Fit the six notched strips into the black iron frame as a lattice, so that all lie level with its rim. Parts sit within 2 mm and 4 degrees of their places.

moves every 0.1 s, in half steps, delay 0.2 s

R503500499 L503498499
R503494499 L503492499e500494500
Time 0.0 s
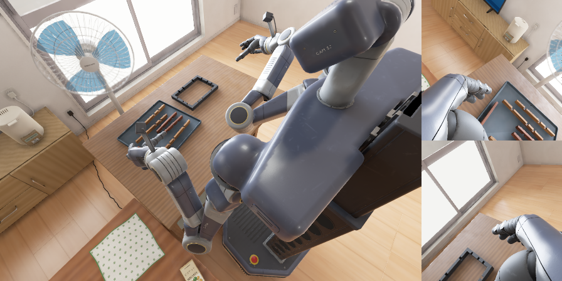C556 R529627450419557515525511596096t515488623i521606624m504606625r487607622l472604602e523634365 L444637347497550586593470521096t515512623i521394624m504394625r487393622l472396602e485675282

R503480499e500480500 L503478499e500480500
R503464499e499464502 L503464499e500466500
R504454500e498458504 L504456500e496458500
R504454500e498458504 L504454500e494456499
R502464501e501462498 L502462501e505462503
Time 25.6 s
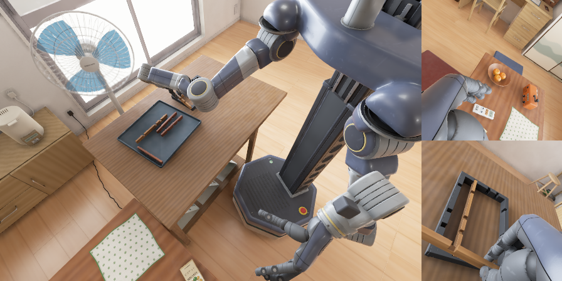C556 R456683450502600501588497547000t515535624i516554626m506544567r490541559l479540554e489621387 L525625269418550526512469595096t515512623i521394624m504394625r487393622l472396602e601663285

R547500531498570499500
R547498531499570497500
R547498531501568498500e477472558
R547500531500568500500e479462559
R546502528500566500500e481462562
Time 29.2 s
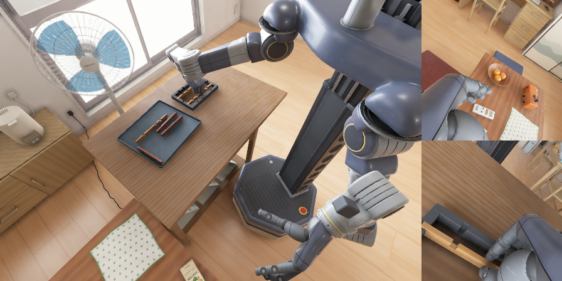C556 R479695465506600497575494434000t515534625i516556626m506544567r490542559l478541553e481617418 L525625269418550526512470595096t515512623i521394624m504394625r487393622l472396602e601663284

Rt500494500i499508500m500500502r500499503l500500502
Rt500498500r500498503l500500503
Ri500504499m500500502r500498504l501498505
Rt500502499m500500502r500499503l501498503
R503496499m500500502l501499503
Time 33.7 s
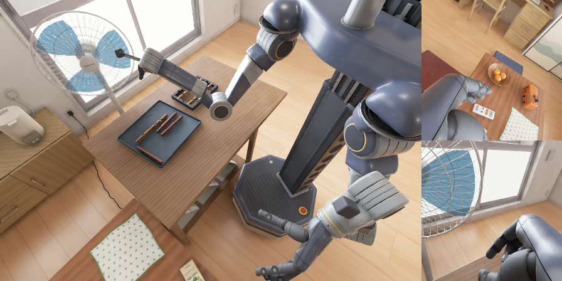C556 R418639429452587512484478596008t515531625i516563625m507544575r490540566l479539559e508653397 L525625268418550526512469595096t515512623i521394624m504394625r487393622l472396602e601663285

R486496383511448497500e491504531
R487496408504458497500e480494539
R485498434499466497500e473486544
R484500456496474495500e467482551
R486506475495480493500e467478555
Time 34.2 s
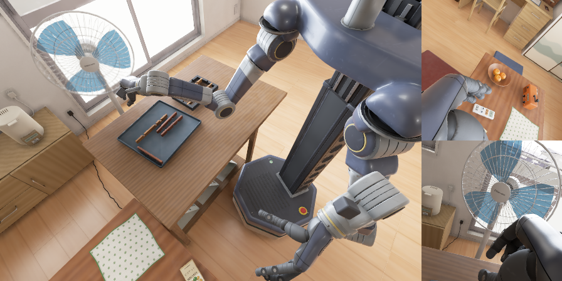C556 R413639393454589500437467571008t515531625i516563625m507544575r490540566l479539559e505653406 L525625268418550526512469594096t515512623i521394624m504394625r487393622l472396602e601663285

R489514490496486491500e470476559
R493522501499490488500e474476559
R498532508501492485500e477476558
R502538514502492483500e483476559
R506542523502494483500e488476554
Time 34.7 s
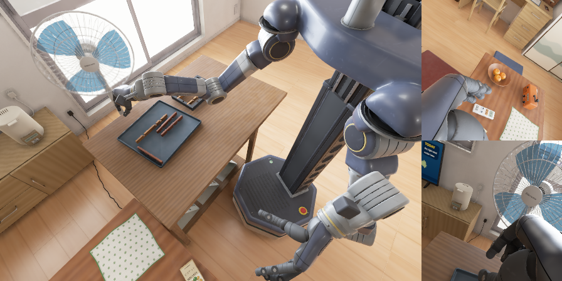C556 R411644387463593492424474560008t515531625i516563625m507544575r490540566l479539559e498647421 L525625268418550526512469595096t515512623i521394624m504394625r487393622l472396602e601663285

R509544530502498483500e491478552
R512544533505500482500e493478548
R515544537505502482500e495478545
R516544540505502482500e499480542
R518542539503504481500e500482536
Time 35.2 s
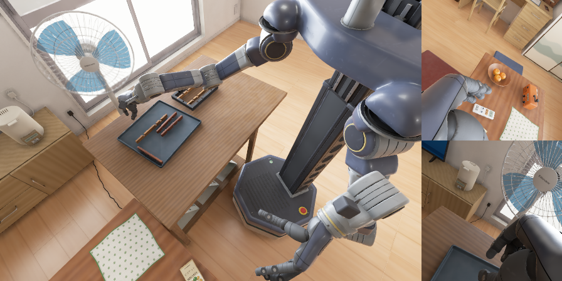C556 R413657394479598495419486557008t515531625i516563625m507544575r490540566l479539559e496641436 L525625269418550526512469595096t515512623i521394624m504394625r487393622l472396602e601663285

R517536536504504484500e500482531
R516532535503504486500e501484528
R515528532502504488500e501488523
R515522528503504490500e502490519
R512516520502502492500e502492514
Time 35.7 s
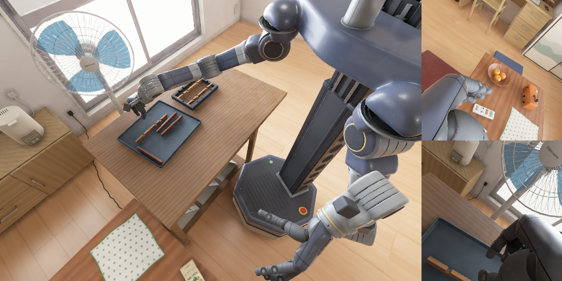C556 R418668404495600498420497559008t515531625i516563625m507544575r490540566l479539559e496637445 L525625269418550526512469595096t515512623i521394624m504394625r487393622l472396602e601663285

R509510514501502494500e500494509
R506506510e500496504
hold
hold
hold
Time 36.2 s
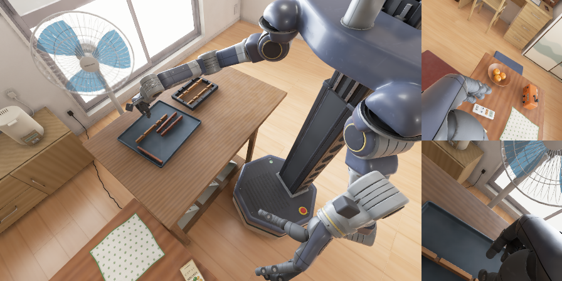C556 R421672409500600500421500561008t515531625i516563625m507544575r490540566l479539559e497636448 L525625269418550526512469595096t515512623i521394624m504394625r487393622l472396602e601663285

R503514499501500503500
R503530499500500504500
R502546501
R502556501501500498500
R502552501
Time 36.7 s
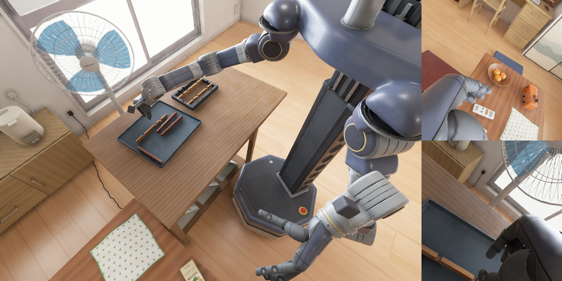C556 R421676409498600500421499561008t515531625i516563625m507544575r490540566l479539559e499639447 L525625269418550526512469595096t515512623i521394624m504394625r487393622l472396602e601663285

R502536501e502506496
R503518499
hold
hold
hold
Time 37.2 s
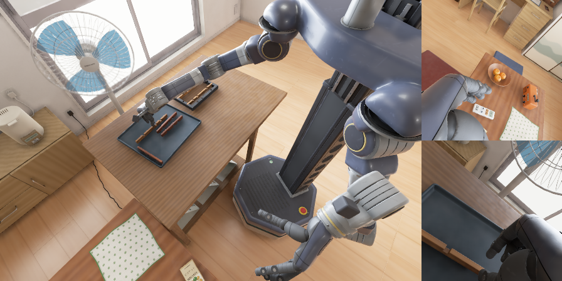C556 R421687409500600500421500561008t515531625i516563625m507544575r490540566l479539559e500641446 L525625269418550526512469595096t515512623i521394624m504394625r487393622l472396602e601663285

R499508502
R499520502
R500530500
R500532500
R502524501
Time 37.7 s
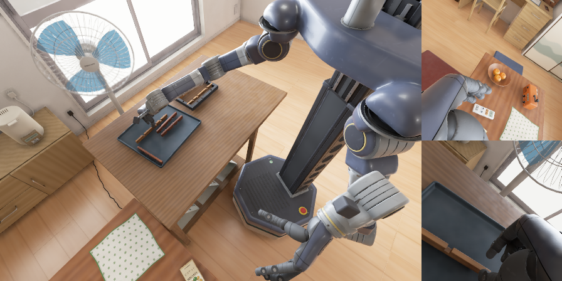C556 R420691409500600500421500561008t515531625i516563625m507544575r490540566l479539559e501642445 L525625269418550526512469595096t515512623i521394624m504394625r487393622l472396602e601663285

R502514501
hold
hold
hold
Rt500506500i500496500
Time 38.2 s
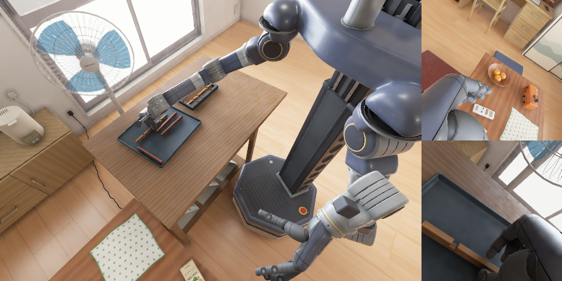C556 R420695409500600500421500561008t515531625i516563625m507544575r490540566l479539559e502644445 L525625269418550526512469595096t515512623i521394624m504394625r487393622l472396602e601663285

hold
Rt500506500i500495500
Rt500506500i501495500
Rt500505500i501495500
Rt500502499i500498499
R502500501t501506497i501494497m500500498r500500498l500500499
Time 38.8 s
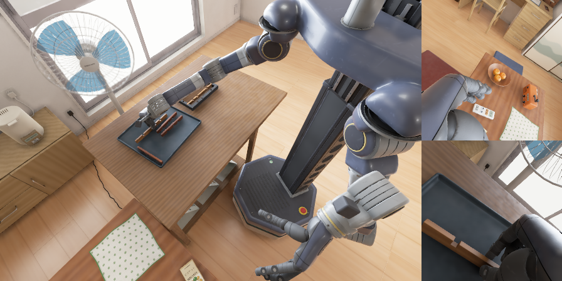C556 R420695409500600500421500561000t515537625i516558626m507544575r490540566l479539559e502644445 L525625269418550526512469595096t515512623i521394624m504394625r487393622l472396602e601663285

Ri501495498m500500497r500500497l501500497
R502490501t501508498i501494499
R503474499m500500497r500500497
R502456501i501494498m500500497r500500497l500500498
R502442501i501493498m500500497e485478508
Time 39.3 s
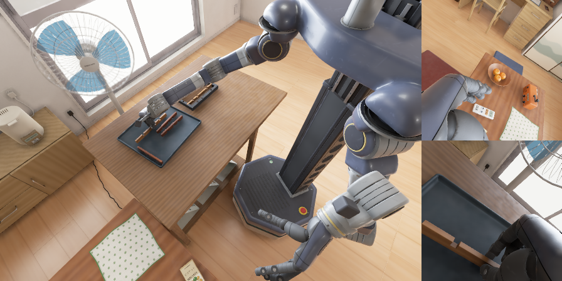C556 R420692409500600500421500561000t515538625i516557626m507544571r490540563l479539556e502643445 L525625269418550526512469595096t515512623i521394624m504394625r487393622l472396602e601663285

R502448501
R502474501m500500497r500501498l500501499
hold
hold
R505498503500494500500
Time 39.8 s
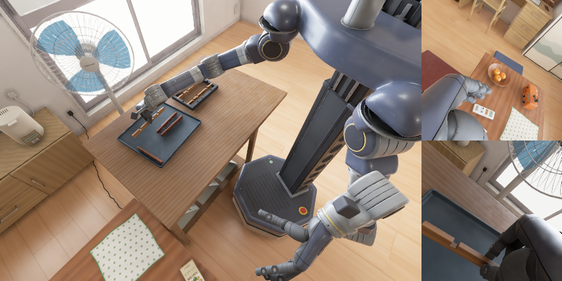C556 R420683409500600500421500561000t515538625i516557626m507544567r490541560l478540554e500640446 L525625269418550526512469595096t515512623i521394624m504394625r487393622l472396602e601663285

R511498510500486500500
R521498524500468500500
R531498536500450500500
R538496544500438500500e573508576
R543498547499432502500e579498577
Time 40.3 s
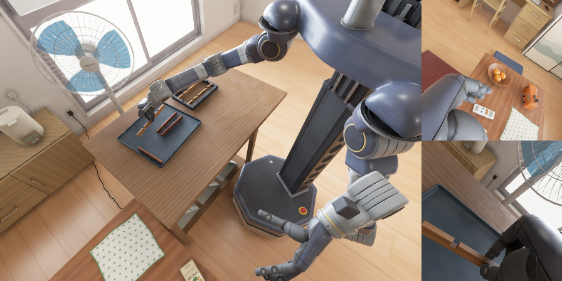C556 R424683414500600501408499540000t515538625i516557626m507544567r490541559l478540554e508642455 L525625269418550526512469594096t515512623i521394624m504394625r487393622l472396602e601663285

R544498550499430502500
R544498550500430500500
R541498551498428499500
R542498549498428499500
R543498552500430500500
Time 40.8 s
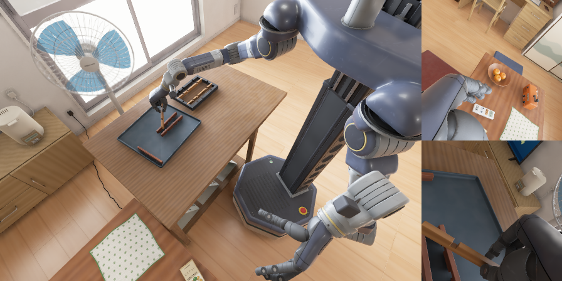C556 R436683427499600500403499474000t515538625i516557626m507544567r490541559l478540554e529639474 L525625269418550526512469595096t515512623i521394624m504394625r487393622l472396602e601663285

R543498552498430499500
R541500551498428499500
R541498551497428501500
R542498549498428499500e491482509
R542496549498428499500e478474509
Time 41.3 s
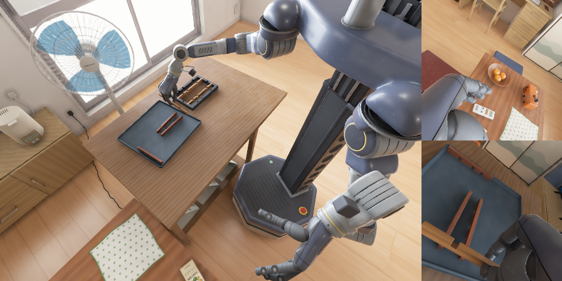C556 R448683441498600499441498419000t515538625i516557626m507544567r490541559l478540554e537634480 L525625269418550526512470595096t515512623i521394624m504394625r487393622l472396602e601663285

R542496549498428499500e470474505
R542498549498428499500e465474502
R542498549499428497500e460472499
R542496549499428497500e458470499
R542496549499428497500e459470497
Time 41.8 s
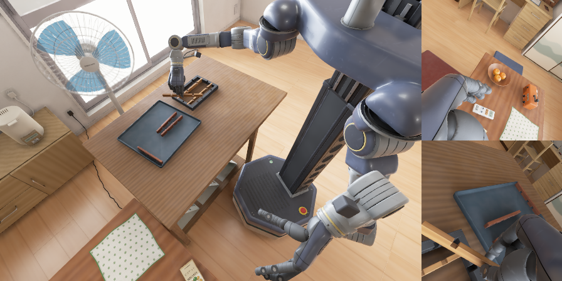C556 R460683454499600497505497400000t515538625i516557626m507544567r490541559l478540554e530628481 L525625269418550526512470595096t515512623i521394624m504394625r487393622l472396602e601663285

R543498547501428498500e465470498
R541500546502432496500
R539504543502438496500
R529514531501454498500
R518522518501470498500
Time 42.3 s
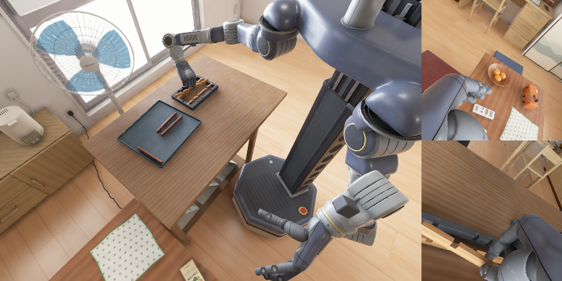C556 R471684467502600497564496424000t515538625i516557626m507544567r490541559l478540554e523621481 L525625269418550526512470595096t515512623i521394624m504394625r487393622l472396602e601663285

R509522509
R504518502501496498500
R503510499
hold
hold
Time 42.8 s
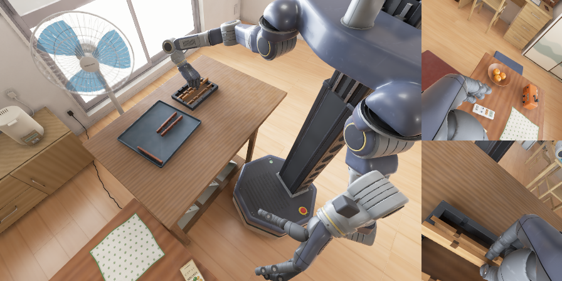C556 R473689470503600497574496433000t515538625i516557626m507544567r490541559l478540554e521622480 L525625269418550526512470595096t515512623i521394624m504394625r487393622l472396602e601663285

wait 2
R499500502496500495500
R497500501492500489500
R497500501490500488500t502506498r500501499l500500499
R497500501492500489500
R500504500495500493500
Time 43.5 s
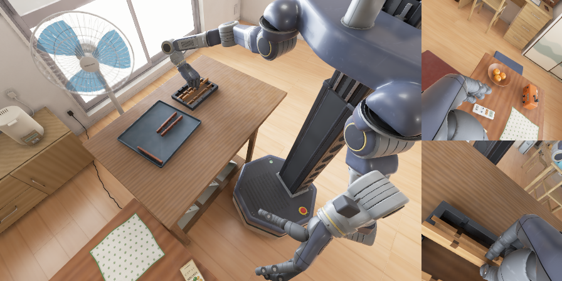C556 R473689470508599493574489433000t515538625i516557626m507544567r490541559l478540554e516623477 L525625269418550526512470595096t515512623i521394624m504394625r487393622l472396602e601663285

R503508499
R503508499e495496497
R502508501
hold
hold
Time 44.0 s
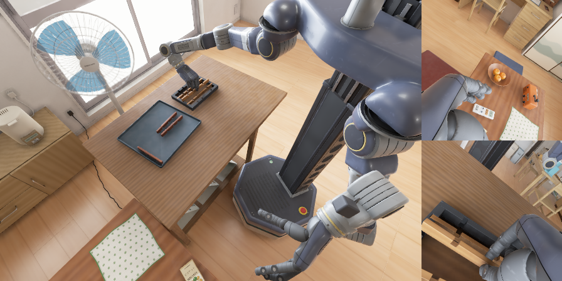C556 R472691470513599490573484434000t516538625i516557626m507544567r490542559l478540553e513622475 L525625269418550526512470595096t515512623i521394624m504394625r487393622l472396602e601663285

hold
Rt500503499i500497499
Rt499500500i500499500
Rt500498500i500501500
Rt500497500i500503500
Rt501496500i500504500
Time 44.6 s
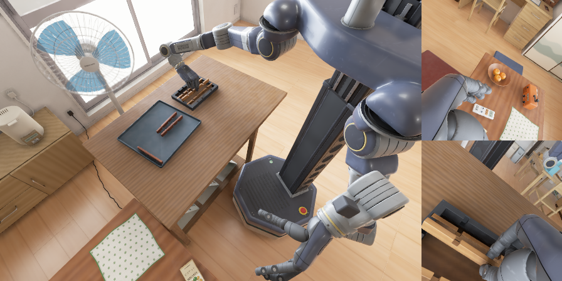C556 R472691470513599490573484434000t516537625i516558626m507544567r490542559l478540553e513623474 L525625269418550526512470595096t515512623i521394624m504394625r487393622l472396602e601663285

Rt500496500i499505500m500500502r500500502l500500502
Ri499503500m500500505r500500503l500500503
Rt499498500r500500504l500500503
Rm499500505
Rm499500502l500500502
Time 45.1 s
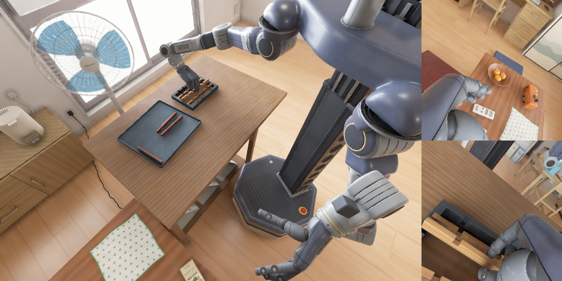C556 R472692470513599490573484434006t516532625i515562626m507544570r490542561l478540555e513623474 L525625269418550526512470595096t515512623i521394624m504394625r487393622l472396602e601663285

R503498499504500505500m500500502r499500502
R504498497508500511500
R504496497512500515500m500500501l501500501
R506494497514502516500r500499501
R505494498509502514500
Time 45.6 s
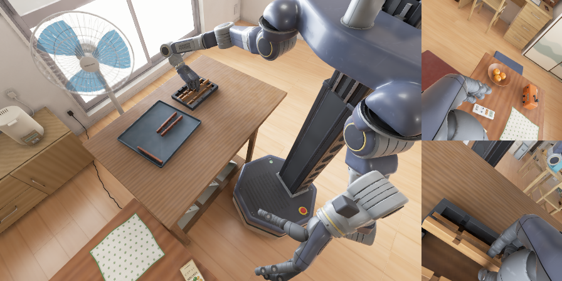C556 R472692470507600494574490433007t515532625i515563626m507544573r490542564l478540558e518622478 L525625269418550526512470595096t515512623i521394624m504394625r487393622l472396602e601663285

R503498499503500506500m500500501r500499501l500499501
Rr500499501
hold
hold
Rt500506500i501493500
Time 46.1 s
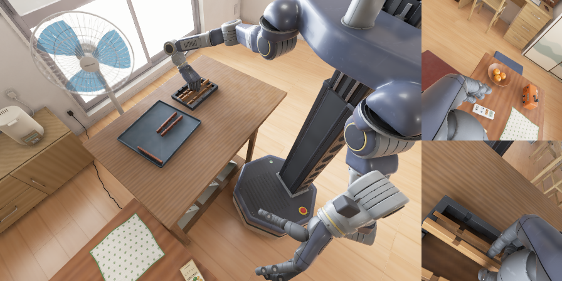C556 R473691470500600500574500433007t515532625i515563626m506544574r490540566l478539559e522622480 L525625269418550526512470595096t515512623i521394624m504394625r487393622l472396602e601663285

hold
Rt500506500i501492500
Rt500506500i501493499
Rt500504499i501494498m500500499l501500500
Rt500506498i501492497m500500497r500501498l501500498
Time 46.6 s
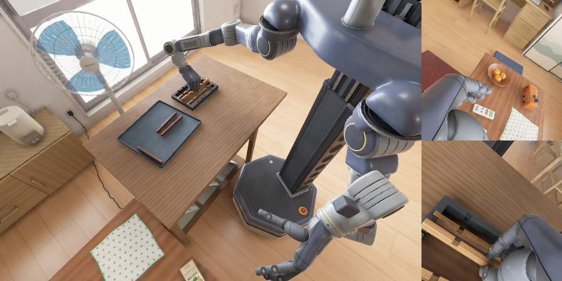C556 R473691470500600500574500433000t515537625i516557627m506544575r490540566l478539559e522622480 L525625269418550526512470595096t515512623i521394624m504394625r487393622l472396602e601663285

Rt500506497r500500497
Rm500500497l501500497
Rt501506498m500500497r500500497
R503496499i501494498m500500497r500500497l500500498
R503492499
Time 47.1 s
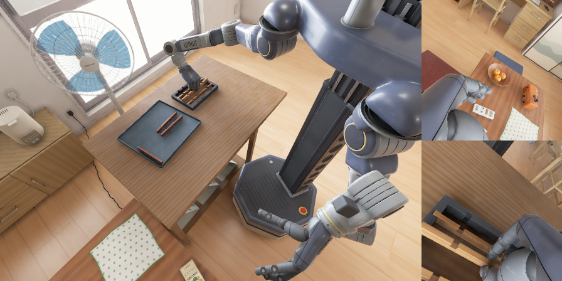C556 R473691470500600500574500433000t515536624i516555626m506544571r490540563l479539556e522622480 L525625269418550526512470595096t515512623i521394624m504394625r487393622l472396602e601663285

R500490500m500500497r500501498l500501498
R502490501
R503494499
R503496499
hold
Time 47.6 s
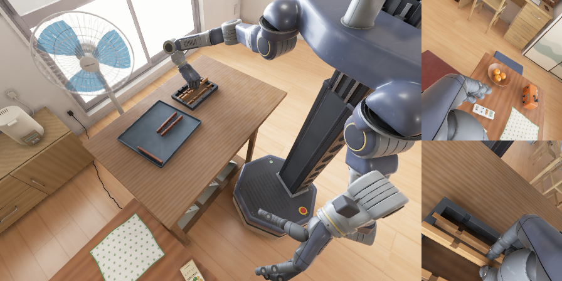C556 R473689470500600500574500433000t515536624i516555626m506544567r490541560l479540554e523622481 L525625269418550526512470595096t515512623i521394624m504394625r487393622l472396602e601663285

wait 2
R504502497
R505506496
R505508496
R504508497
R502506501
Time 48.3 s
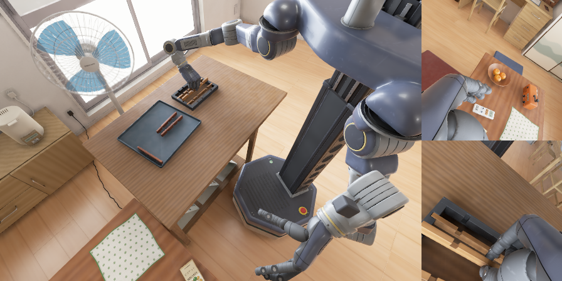C556 R473690470500600500574500433000t515536624i516555626m506544567r490541560l479540554e523623480 L525625269418550526512470595096t515512623i521394624m504394625r487393622l472396602e601663285

R500502500
R500502500
R503504499
R503504499500500500500
hold
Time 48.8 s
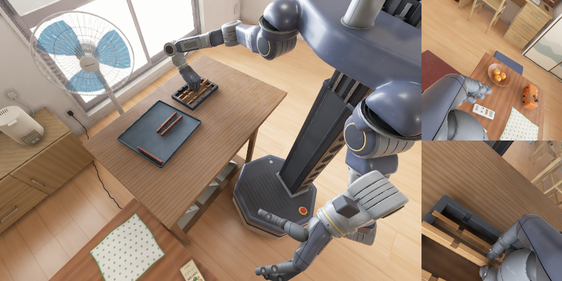C556 R473692470500600500574500433000t515537624i516556626m506544567r490541560l479540554e523623480 L525625269418550526512470595096t515512623i521394624m504394625r487393622l472396602e601663285

hold
hold
hold
hold
R503498499
hold
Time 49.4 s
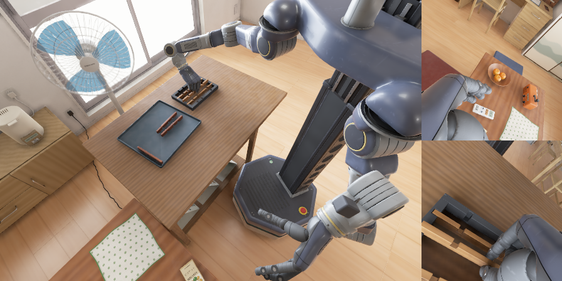C556 R473693470500600500574500433000t515537624i516555626m506544567r490541560l479540554e523623480 L525625269418550526512470595096t515512623i521394624m504394625r487393622l472396602e601663285

R503498499
hold
hold
R503504499
R503512499
R501514498
R501512498
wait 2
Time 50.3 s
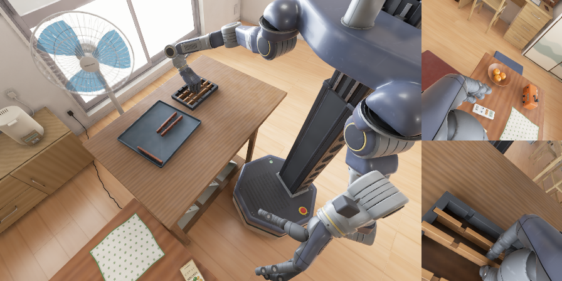C556 R473695469500600500574500433000t515537624i516555626m506544567r490541560l479540554e522625479 L525625269418550526512470595096t515512623i521394624m504394625r487393622l472396602e601663285

R502498501
hold
Rt502505499i501495499r500501499
Rt500502500i500498500r500500499
Rt500499500i500501500r500499500
Rt500498500i500502500r500500501
R503500499t500496499i500503499
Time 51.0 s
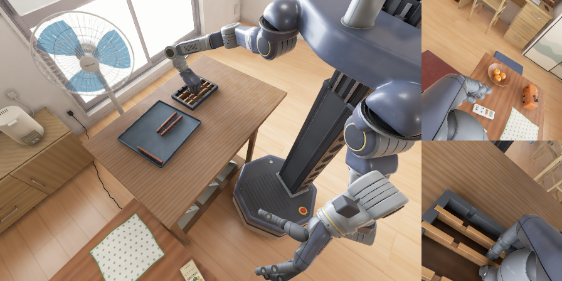C556 R473696470500600500574500433000t515536625i516556627m506544567r490541559l479540554e522625479 L525625269418550526512470595096t515512623i521394624m504394625r487393622l472396602e601663285

Rt500496500i499504500
Rt500497500i499505500m500500502r500500502l500500502
Rt500499500i499503500m500501504r500500503l500498503
Rl501498503
Rm500501503r500500502l501499503
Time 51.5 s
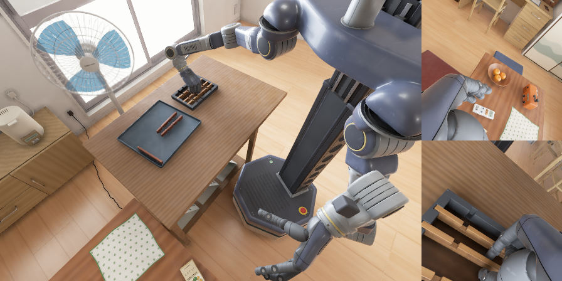C556 R473696470500600500574500433005t515532625i516560626m507544568r490541562l478540556e522625479 L525625269418550526512470595096t515512623i521394624m504394625r487393622l472396602e601663285

R503496499i500503500m500500502r500500502
R503482499m500500502r500500502
R503464499l500500501e501478512
R501444498i500501500m500500502r500499501l500500501
R499434493503504506500i500499500r500499501e514464521
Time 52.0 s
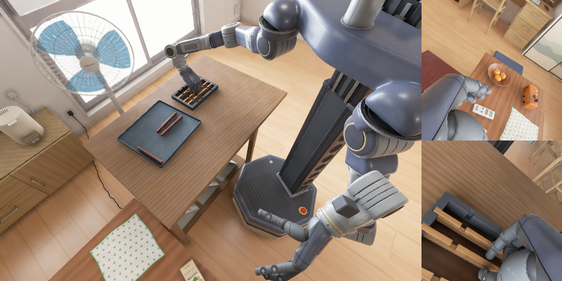C556 R473692470500600500574500433007t515532624i516562626m507545572r490541565l479539559e523623480 L525625269418550526512470595096t515512623i521394624m504394625r487393622l472396602e601663285

R493442469509512518500m500499501e529464526
R486458443512520529500m500499501e548480525
R477480414509532543500e560520515
R466494392501540555500e569554502
R460500382489542560500e571574489
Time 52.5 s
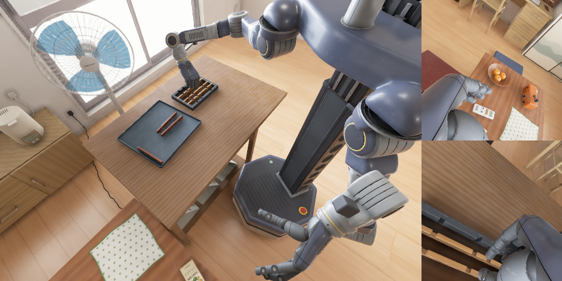C556 R468680458479597510560521423006t515532624i516561626m507544574r490540566l479539559e533618486 L525625269418550526512470595096t515512623i521394624m504394625r487393622l472396602e601663285

R458502381479540561500e569584475
R458502381467536555500e560594459
R455500382455532544500e543596443
R452500383450532523500
R450498384449532503500
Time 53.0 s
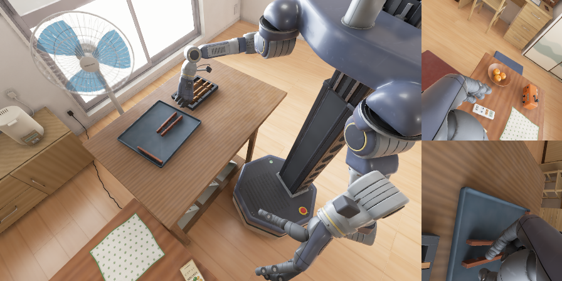C556 R455679425438578505515519403006t515532624i516561626m507544574r490540566l479539559e549641478 L525625269418550526512470595096t515512623i521394624m504394625r487393622l472396602e601663285

R448500383454532481500
R446500382461534462500
R444500381470538449500e376490461
R443500383479540444500e360470453
R445502384491542444500
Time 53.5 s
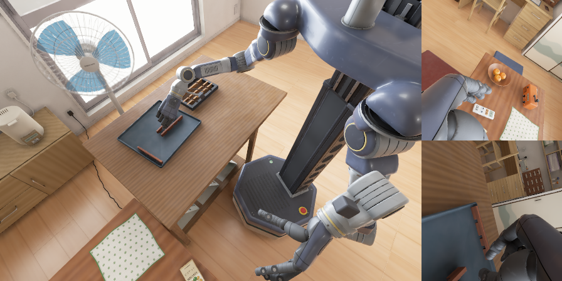C556 R440679392457590492480482404006t515532624i516561626m507544574r490540566l479539559e528649464 L525625269418550526512469595096t515512623i521394624m504394625r487393622l472396602e601663285

R450506391500542448500
R462518417508532459500
R477530450508520471500
R490530477506512485500
R498524495503504495500
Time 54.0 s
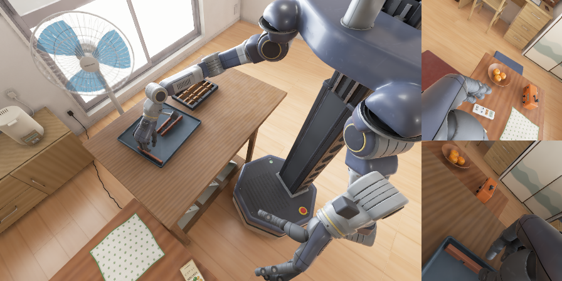C556 R429683368498600499446498416006t515532624i516561626m507544574r490540566l479539559e498638446 L525625268418550526512469595096t515512623i521394624m504394625r487393622l472396602e601663285

R502514501
hold
hold
hold
hold
hold
